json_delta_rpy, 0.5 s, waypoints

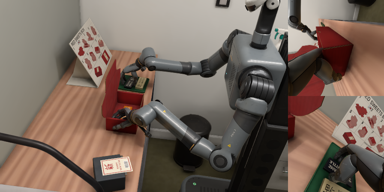R 626 -288 25, 0 0 -100, 99 -13 0, 49, tips 17 14 124, 27 80 125, 6 80 124, -16 80 121. L 612 112 38, 77 5 -63, 0 100 9, 24, tips 17 -26 124, 25 -67 124, 6 -67 125, -14 -67 121. Base. Camera 389 1146 931, 8 -82 -56, -99 -14 6

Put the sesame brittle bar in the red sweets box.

{"right": {"position": {"x": 0.3, "y": -0.1, "z": -2.9}, "grip": 0.42, "thumb": {"thumb_x": 0.0, "thumb_y": 5.0, "thumb_z": 0.0}, "index": {"index_x": 0.0, "index_y": -5.0, "index_z": 0.0}, "middle": {"middle_x": 0.0, "middle_y": -5.0, "middle_z": 0.0}, "ring": {"ring_x": 0.0, "ring_y": -5.0, "ring_z": 0.0}}, "left": {"position": {"x": -0.1, "y": 0.1, "z": 0.0}, "thumb": {"thumb_x": 0.0, "thumb_y": 0.3, "thumb_z": -0.4}, "index": {"index_x": 0.2, "index_y": -0.1, "index_z": 0.0}, "middle": {"middle_x": 0.0, "middle_y": 0.7, "middle_z": -0.3}, "ring": {"ring_x": 0.1, "ring_y": 0.3, "ring_z": 0.1}}}
